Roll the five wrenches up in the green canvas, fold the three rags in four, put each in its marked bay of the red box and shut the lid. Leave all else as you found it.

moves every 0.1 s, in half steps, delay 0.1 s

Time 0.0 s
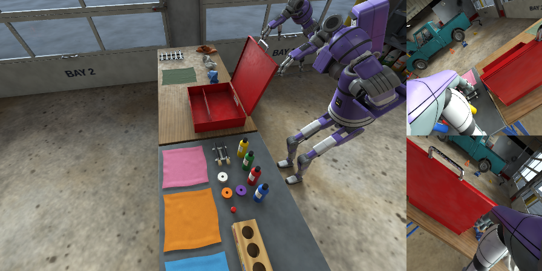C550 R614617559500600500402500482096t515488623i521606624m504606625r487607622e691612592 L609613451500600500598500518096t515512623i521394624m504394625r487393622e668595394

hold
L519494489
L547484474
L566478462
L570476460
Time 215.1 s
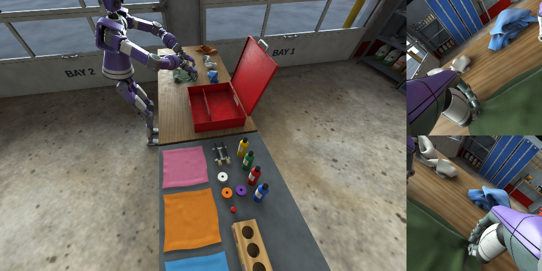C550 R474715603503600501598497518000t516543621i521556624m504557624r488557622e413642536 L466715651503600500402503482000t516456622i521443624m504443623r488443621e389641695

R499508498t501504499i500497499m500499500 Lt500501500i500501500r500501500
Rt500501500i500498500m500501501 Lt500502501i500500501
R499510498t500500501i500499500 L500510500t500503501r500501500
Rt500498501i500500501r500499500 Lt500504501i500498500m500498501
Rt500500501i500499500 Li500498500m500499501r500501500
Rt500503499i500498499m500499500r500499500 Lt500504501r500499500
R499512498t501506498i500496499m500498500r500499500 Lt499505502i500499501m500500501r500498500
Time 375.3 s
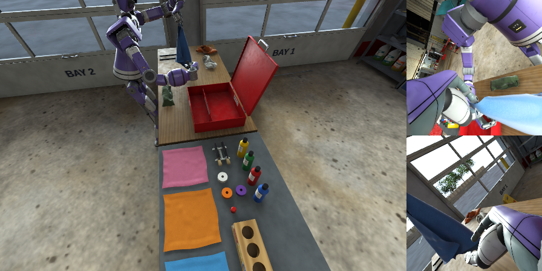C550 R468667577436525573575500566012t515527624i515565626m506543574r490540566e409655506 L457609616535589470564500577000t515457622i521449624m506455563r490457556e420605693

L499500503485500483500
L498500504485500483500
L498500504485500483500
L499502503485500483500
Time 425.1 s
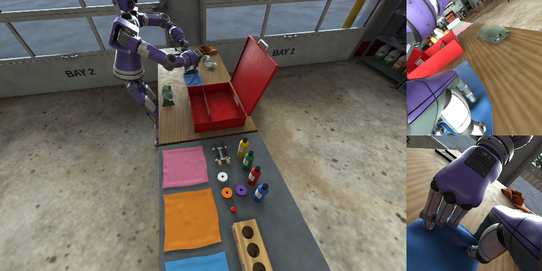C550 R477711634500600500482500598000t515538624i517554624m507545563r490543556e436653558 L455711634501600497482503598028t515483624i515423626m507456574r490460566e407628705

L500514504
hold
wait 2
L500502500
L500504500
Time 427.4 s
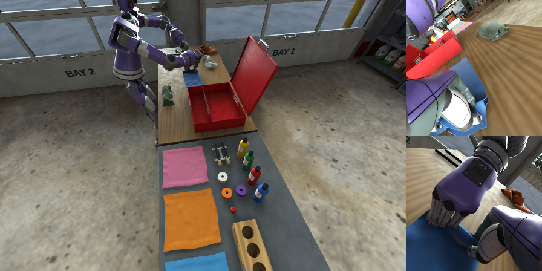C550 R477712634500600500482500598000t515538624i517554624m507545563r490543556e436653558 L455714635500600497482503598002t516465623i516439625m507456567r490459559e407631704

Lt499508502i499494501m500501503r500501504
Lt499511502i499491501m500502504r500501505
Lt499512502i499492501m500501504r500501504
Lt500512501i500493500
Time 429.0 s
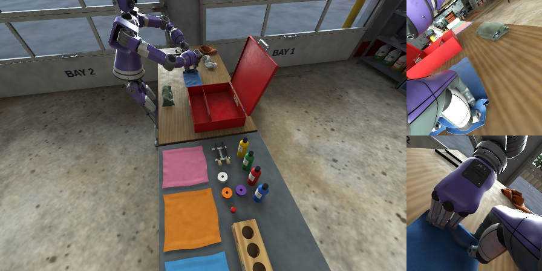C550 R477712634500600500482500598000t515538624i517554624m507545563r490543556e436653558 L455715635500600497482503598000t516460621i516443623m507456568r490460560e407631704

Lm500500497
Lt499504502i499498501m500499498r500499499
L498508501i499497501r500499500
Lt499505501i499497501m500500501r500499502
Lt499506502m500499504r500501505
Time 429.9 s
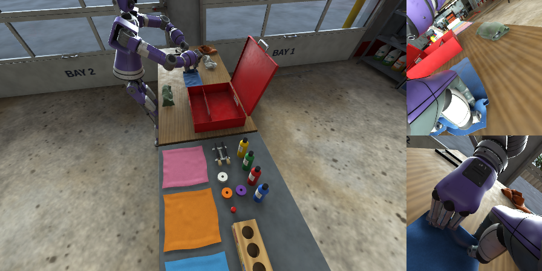C550 R477712634500600500482500598000t515538624i517554624m507545563r490543556e436653558 L455715635500600497482503598000t516462623i516440624m506456571r490460564e407631704

Lt501489496i502514495m500500497r500500497
L498506501t501487495i502515495
Lt501488496i502513496m500500497r500500497
Li502513495m500500497r500500497
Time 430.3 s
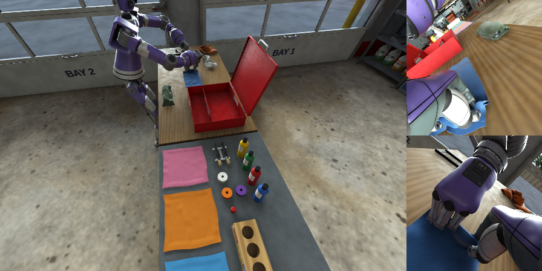C550 R477712634500600500482500598000t515538624i517554624m507545563r490543556e436653558 L455715635500600497482503598000t515459622i516443623m506457571r490460563e407631705

L500506500t501487495m500500497
Lt502486495i503514495m500500497r500500497
Lm500500497
Lm500500497r500499497
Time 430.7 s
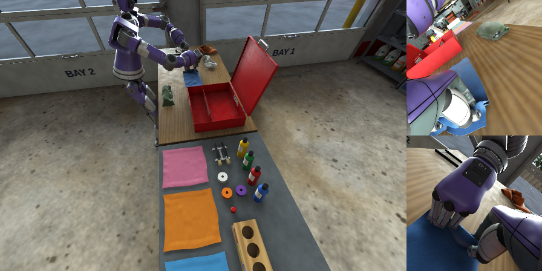C550 R477712634500600500482500598000t515538624i517554624m507545563r490543556e436653558 L455715635500600497482503598000t516459622i516444624m506456568r490459560e407631704

Li501515494m500500497
Lt501485494m500499498
Lm500499498r500499499
L498506501m500499499
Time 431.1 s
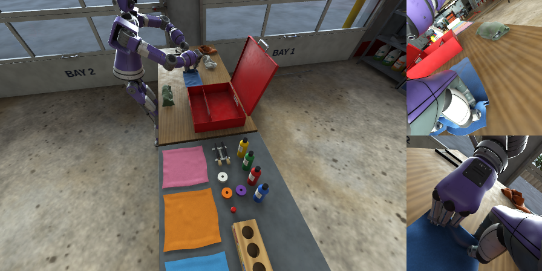C550 R477712634500600500482500598000t515538624i517554624m507545563r490543556e436653558 L455715635500600497482503598000t516459623i516444624m506456564r490458557e407631704

Lr500499499
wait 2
R502498499 L500502500
R503496501 L500498500
L499494498
R501498502 L499492498
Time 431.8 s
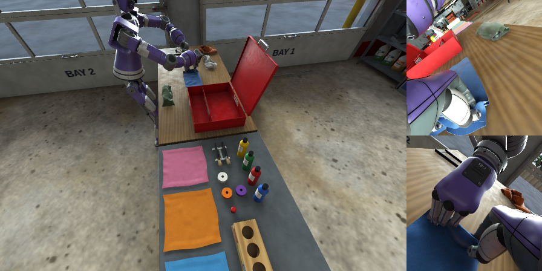C550 R478711634500600500482500598000t515538624i517554624m507545563r490543556e436653558 L455714635500600497482503598000t515459623i516444624m506455563r490457556e407631705

R500496500 L500490500
R500494500 L499490498502502499500
R501488495 L500482493
R503480489 L502476487
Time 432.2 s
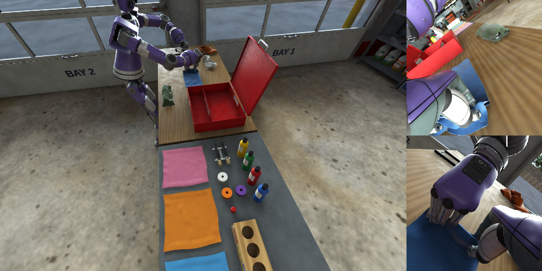C550 R478710635500600500482500598000t515538624i517554624m507545563r490543556e436652558 L455712635500600497483503598000t515460623i516444624m506455563r490457556e407630705

R503476486 L501474486503500501500
R502476487 L500474484
R502476487 L500474484503500501500
R503474486 L501474483
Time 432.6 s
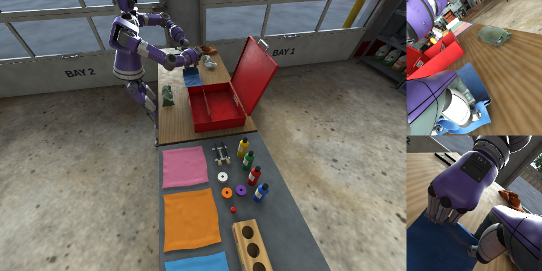C550 R478705632500600500482500598000t515538624i517554624m507545563r490543556e437651555 L455707632501600499483501599000t515460623i516444624m506455563r490457556e409626705

R505476481 L502474480e514476489
R505476474 L503476475e518476487
R505476469 L505476469e517484485
R505478469 L502478468
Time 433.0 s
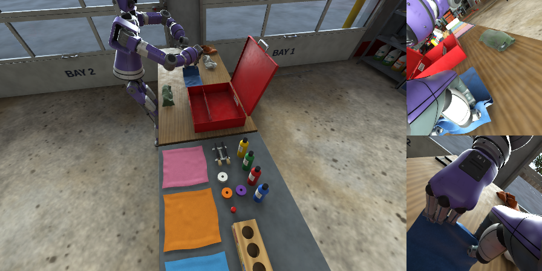C550 R479700629500600500482500598000t515538624i517554624m507545563r490543556e438649550 L456701628501600500483500599000t515460623i516444624m506455563r490457556e412621703

R509474472 L505474469
R506478471 L503478470
R506484471e502486476 L506482471
R506490468 L505490469
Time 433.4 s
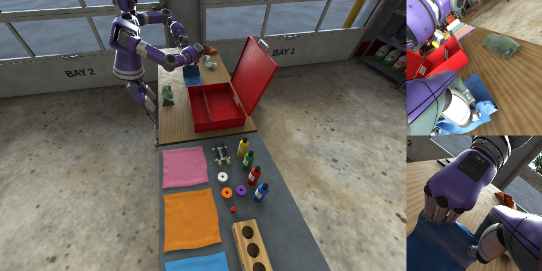C550 R481694621500600500482500598000t515538624i517554624m507545563r490543556e438647545 L457696621500600500483500599000t515460623i516444624m506455563r490457556e415618699

R506492471 L505492469
R506494471 L504494472
R506492471 L504492472
R506494471 L506494471
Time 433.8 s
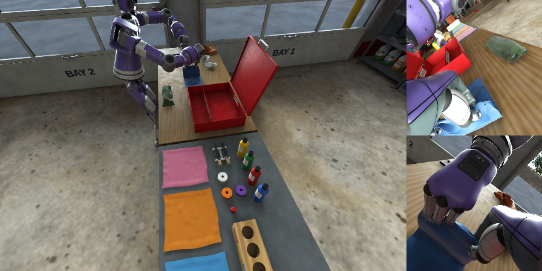C550 R482692615500600500482500598000t515538624i517554624m507545563r490543556e438646539 L458694614500600500483500599000t515460623i516444624m506455563r490457556e418617695

R505500469 L505500469
R505506466 L504506467e517496471
R505508466 L504508465e518496468
R506508468 L505506469e515502470
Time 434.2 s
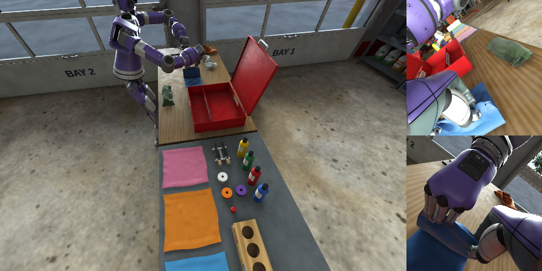C550 R483692609500600500482500598000t515538624i517554624m507545563r490543556e437645535 L459693608500600500483500599000t515460623i516444624m506455563r490457556e422617689

R503506482 L502504480e509504483
R501502495 L501502495e501502495
R500500500
hold
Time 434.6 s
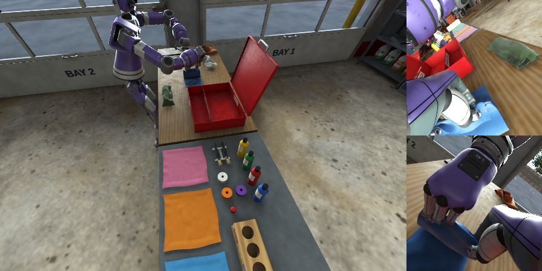C550 R484694603500600500482500598000t515538624i517554624m507545563r490543556e436646533 L460695603500600500483500599000t515460623i516444624m506455563r490457556e424617685

hold
R500506493 L501504495
R502510485 L503508486500498500500
R502514480 L504512479
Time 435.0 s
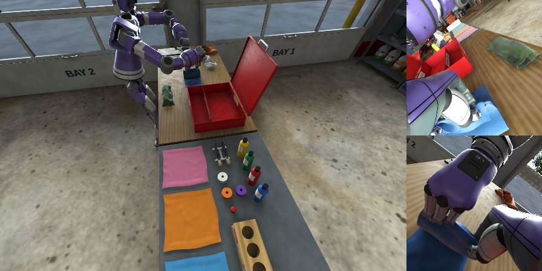C550 R484694603500600500482500598000t515538624i517554624m507545563r490543556e436645533 L460695603500600500483500599000t515460623i516444624m506455563r490457556e424617685

R502516480 L505514481
R502516480 L505514481503500501500
R502516480 L505514481
R503518482 L505516481
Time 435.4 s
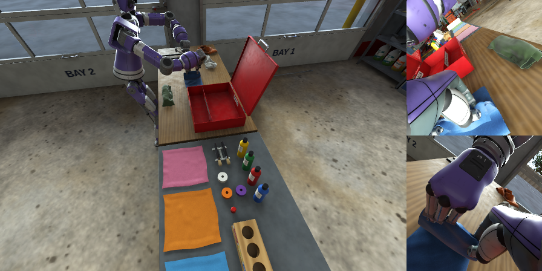C550 R484697599500600500482500598000t515538624i517554624m507545563r490543556e434646531 L461697599500600500482500598000t515460623i516444624m506455563r490457556e425619680

R503520482 L505520481
R503520482 L503522482
R501522483 L504522484
R501524483 L504522484
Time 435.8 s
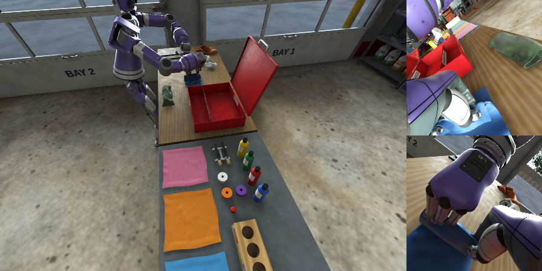C550 R485701594500600500482500598000t515538624i517554624m507545563r490543556e433648530 L462702594500600501482499598000t515460623i516444624m506455563r490457556e426623676

R504522484 L502522485
R503520486 L503520486
R501518490 L503518489
R501518490 L502516492499498498500
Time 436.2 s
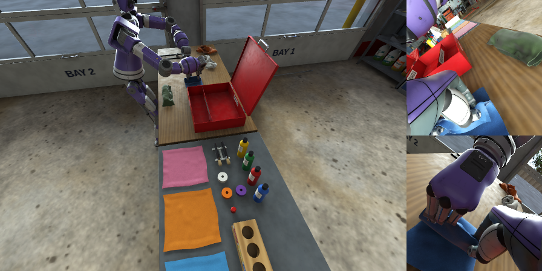C550 R486706591500600500482500598000t515538624i517554624m507545563r490543556e432649529 L463707591500600501482499598000t515460623i516444624m506455563r490457556e427627672

R502516492 L501516490
R501510495 L500512493500500500500
R501504497
hold
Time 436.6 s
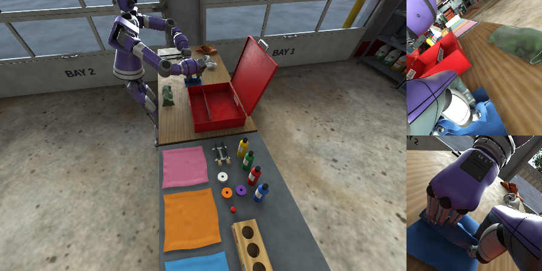C550 R486709589500600500482500598000t515538624i517554624m507545563r490543556e432650530 L463710589500600501482499598000t515460623i516444624m506455563r490457556e427629669

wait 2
Rt501516494i502486494m500500501 Lt501486495i502514495
Rt501509497i501493497m500500502r500498504 Lt501487495i502513495
Rt500498500i499504501m500500506r500497507 Lt501489496i502511496m500500501r500500501
Rt500495501i499507501m500499506r500499506 Lt501496498i501505498m500502503r500501504
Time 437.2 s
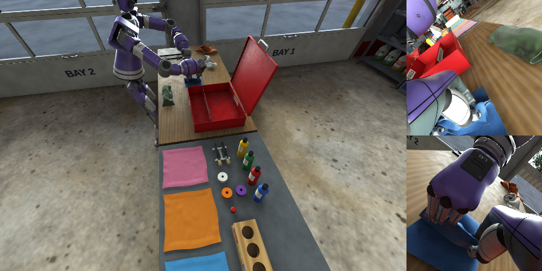C550 R486709589500600500482500598000t515538624i516554624m507545564r490542559e432650530 L463710589500600501482499598000t515460623i516444624m506455563r490457556e427629669

Rt500494501i499508501r500499506 Lt500505501i500498501m500503507r500501505
Ri499505501m500500502 Lt499508501i499495501m500501510r500503507
Rt500498500i500502500m499500502 Lt500508502i499495501r500502507
Lt500504501r500501505
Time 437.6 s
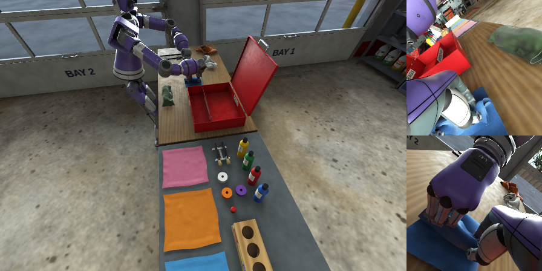C550 R486709589500600500482500598005t515533624i515562626m507544570r490540566e432650530 L463710589500600501482499598001t515465624i516440625m507458572r490460563e427629669

Rt500497500i500503500m500500502 Lt500504500i499496500
Rm500500502 Lt500503500
Rm500500502
Li500499500
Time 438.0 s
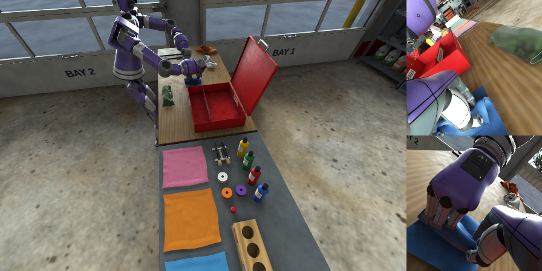C550 R486709589500600500482500598009t515530624i516564625m506544573r490540566e432650530 L463710589500600501482499598009t515470624i515436625m507457574r490460566e427629669

Rt500496500i499504500m500499501 Lt500504500i500496500
hold
hold
Ri500501500
Rt500496500i500504500 Lt500504500i500496500
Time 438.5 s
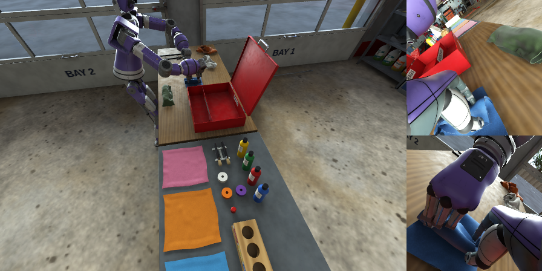C550 R486709589500600500482500598014t515526624i515568625m506543574r490540566e432650530 L463710589500600501482499598014t515474624i515433625m507457574r490460566e427629669

hold
hold
hold
R499494498t500498500i500502500 L500494500t500502500i499498500
R500484496 L501484497i500498500e506484499
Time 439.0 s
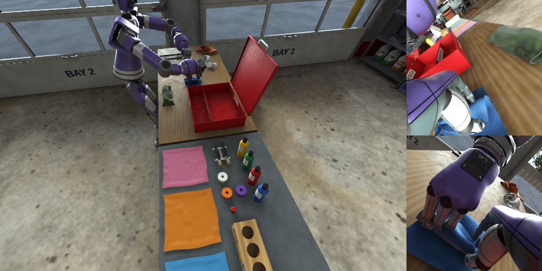C550 R486709589500600500482500598020t515523624i515571625m506543574r490540566e432650530 L463710589500600501482499598020t515478624i515429625m507457574r490460566e427629669

R501476495t500497500i500503500 L501476495t500503500i500497500e506478499
R503474493 L500474493e504482500
R503472493t500496500i500503500 L500474493t501503500i500497500e504482500
R500474493 L500476493e503484498
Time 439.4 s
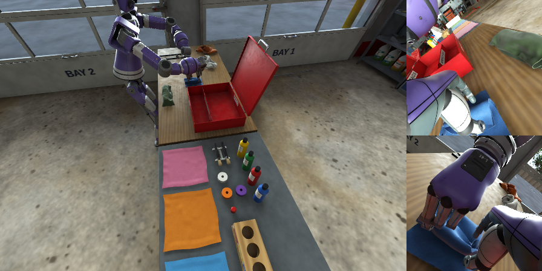C550 R486705588500600500482500598024t515520624i515574626m506543574r490540566e432648528 L463705588500600501482499598024t515480624i515426625m506457574r490460566e428625669

R501468490 L497468499t500502500e502478508
R504460488 L486460511e499468522
R505456485 L478456518e498460532
R504452484 L477454521e495460531
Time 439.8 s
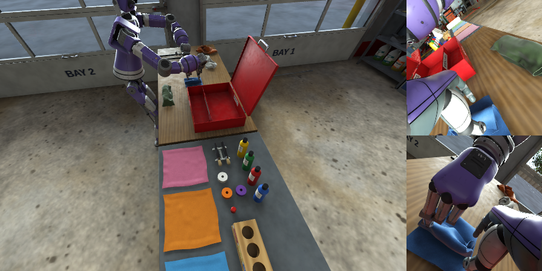C550 R487698586500600500482500598028t515517624i515576626m506543574r490540566e432646525 L462698588500600501482499598027t515483624i515424625m506457574r490460566e428620672

R504454484 L476458522e494464532
R509452483 L477454521498502501500e491462531
R503466486 L482468516e493474523
R501482495 L492484507e496488509
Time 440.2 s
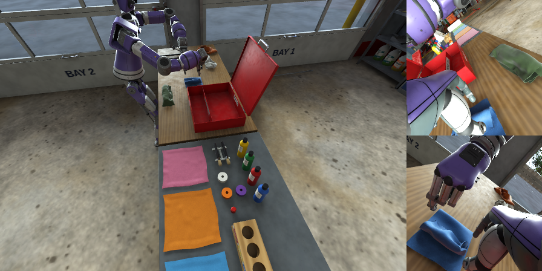C550 R488687582500600500482500598028t515517624i515576626m506543574r490540566e433641522 L457688592500600500482500598027t515483624i515424625m506457574r490460566e427611679

Le499498503
L500500500
hold
R500506507t501502500i500498500 L502506503t500498500i500501500
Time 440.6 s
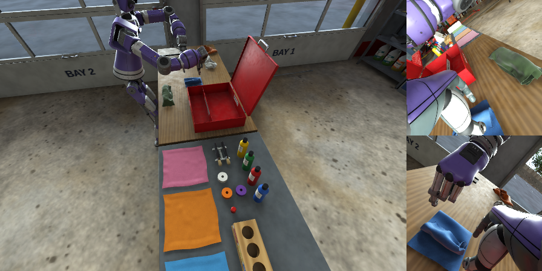C550 R488685581500600500482500598028t515517624i515576626m506543574r490540566e433640521 L456686593500600500482500598027t515483624i515424625m506457574r490460566e426609680

R497518518t501508499i501493499m500500499r500500499 L506516506t500493499i500506499m500500499r500500499
R493526527t500503500i500498500m500501500r499500500 L508526509t500497500i500502500m499500500r500499500
R494526532t500504500i500495500m500500501r500500501 L509528511t500496500i500504500
R495526531t500502500m500500501r500500501 L506526510t500497500i500503500m500500501
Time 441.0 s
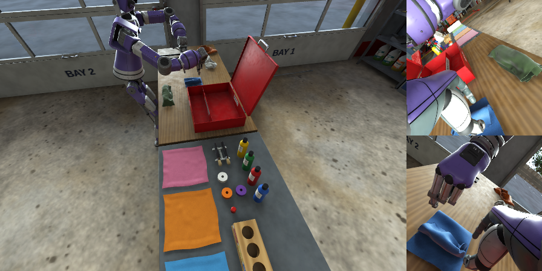C550 R487688585500600500482500598021t515522624i516572625m506543573r490540566e433642523 L457690595500600500482500598021t515478624i515427625m506457574r490460566e426612680

R494526529t500503500i500495500 L508524509i500504500
R493528530t500508500i500495500e502506515 L508526509t500492500i500508500r500501500
R493528530t500508500i500495500e502506515 L509526511t500499500i500502500
R493526530t500510500i500494500 L507528512t501493499i501507499m500500498r500500498
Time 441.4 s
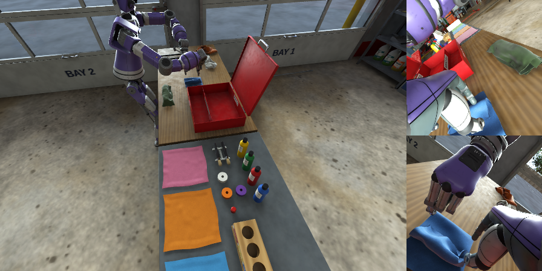C550 R486694591500600500482500598015t515526624i516568625m506543574r490540567e434645527 L458695597500600500483500598015t515474624i515431625m506457574r490459566e425617681

R493528530501500502500t500503500i500495500 L507528512t500498500i500503500m500499500r500499500
R494524529t500502500i500495500 L508524509502500499500t500497500r500500501
R494526529t499503500i500495500 L508526509t499498501i499502501m500500501
R494526525t500503500i501495500 L507526508t500497500i500504500
